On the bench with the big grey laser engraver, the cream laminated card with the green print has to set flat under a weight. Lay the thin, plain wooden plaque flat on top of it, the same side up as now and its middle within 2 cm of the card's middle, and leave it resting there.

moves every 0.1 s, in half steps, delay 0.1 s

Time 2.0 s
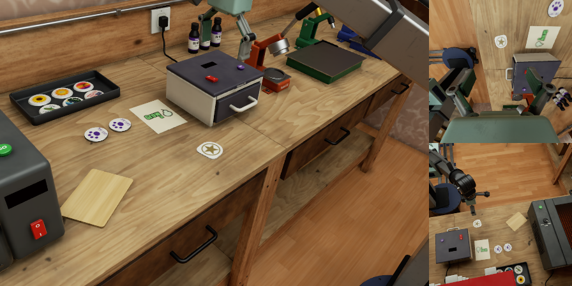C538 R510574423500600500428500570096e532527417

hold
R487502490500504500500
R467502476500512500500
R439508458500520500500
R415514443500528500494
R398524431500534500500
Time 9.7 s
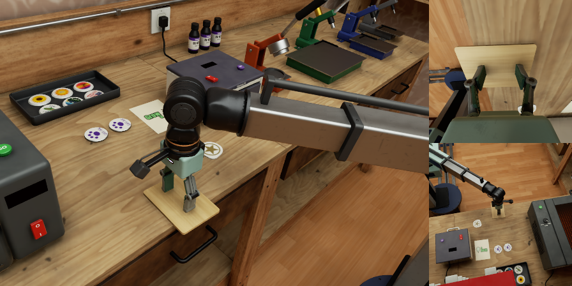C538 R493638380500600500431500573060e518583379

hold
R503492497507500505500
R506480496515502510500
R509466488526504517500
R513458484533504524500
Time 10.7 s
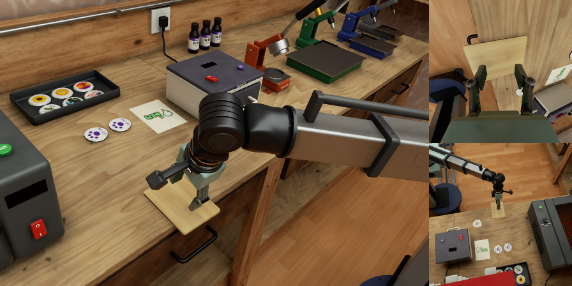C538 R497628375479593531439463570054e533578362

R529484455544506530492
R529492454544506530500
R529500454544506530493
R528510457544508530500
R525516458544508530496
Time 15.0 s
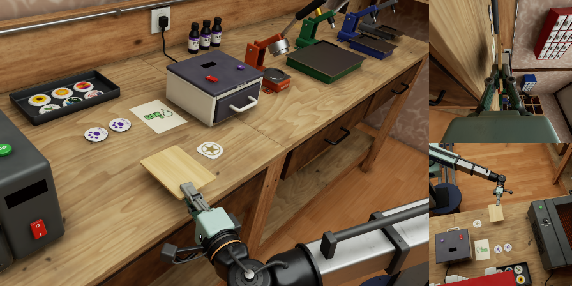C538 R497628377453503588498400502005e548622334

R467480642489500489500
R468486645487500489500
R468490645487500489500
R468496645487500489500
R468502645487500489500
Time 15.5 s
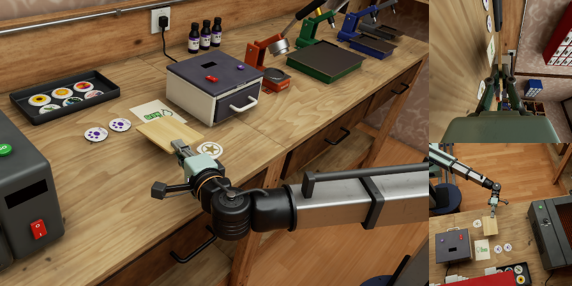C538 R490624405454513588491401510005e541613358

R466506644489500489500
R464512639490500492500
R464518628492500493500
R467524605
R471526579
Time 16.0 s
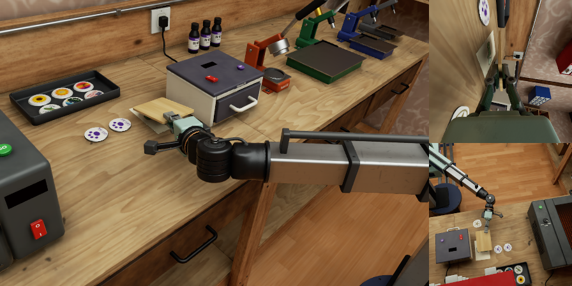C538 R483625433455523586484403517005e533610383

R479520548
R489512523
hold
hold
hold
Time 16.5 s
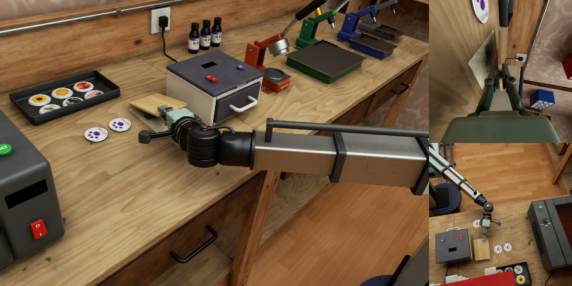C538 R479629444455524586483403518005e529612392

R501508498
R501516498
R500520500
R500518500500500500516
R500512500
hold
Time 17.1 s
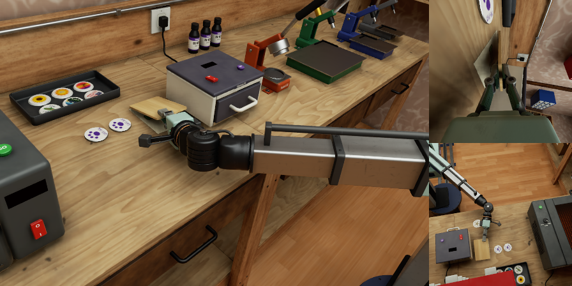C538 R479632444455524586483403518005e529615392

hold
hold
hold
R500500500499500497500
R503502499489502489500
R504504495480502481500
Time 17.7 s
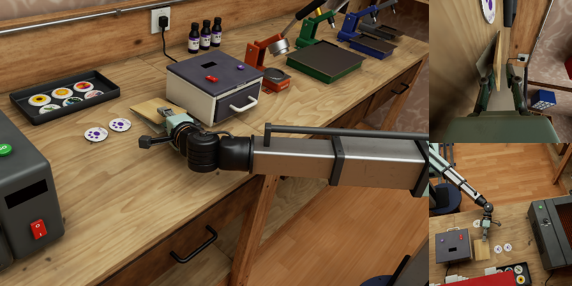C538 R479632444455525586483403519022e529615392

R507504492470500473500
R509504488465500469500
R509506488463500468500
R509506488461500467500
R508508490461500467500
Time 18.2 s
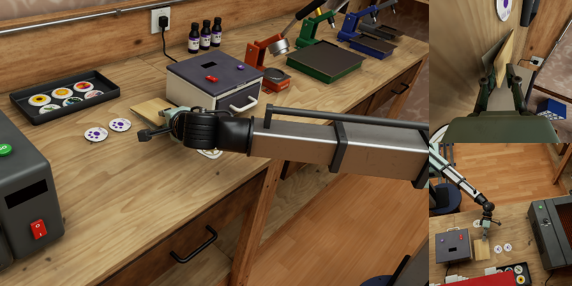C538 R480633442463549579465414538022e527605394

R509504488463500468500
R511492478473498476500
R515474463486498486509
R520448450
R520426444498500499540
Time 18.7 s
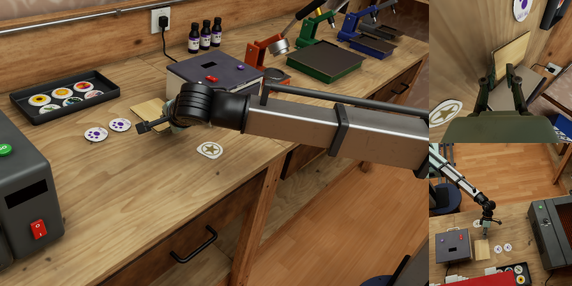C538 R483632438473569567451430552028e523594397

R521408446500502500540
R521402448500502500540
R518408455500500500530
R513420467
R509448478
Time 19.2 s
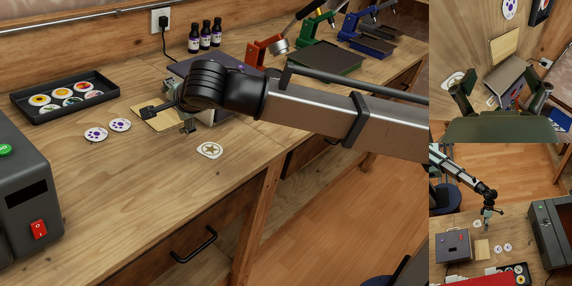C538 R487614428473569567452430553096e526579388

R503472488
hold
hold
hold
hold
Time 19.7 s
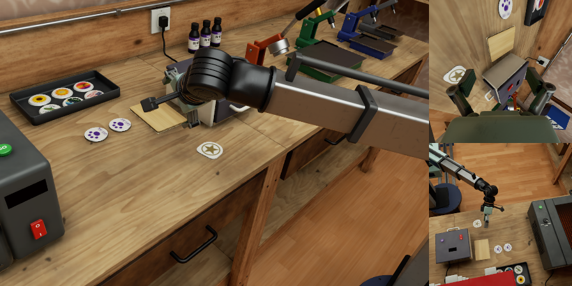C538 R487609426473569567451430553096e527573386

hold
hold
hold
hold
hold
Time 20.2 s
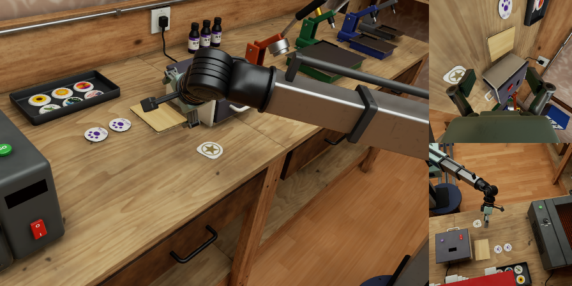C538 R487609426473569567451430553096e527573386

done
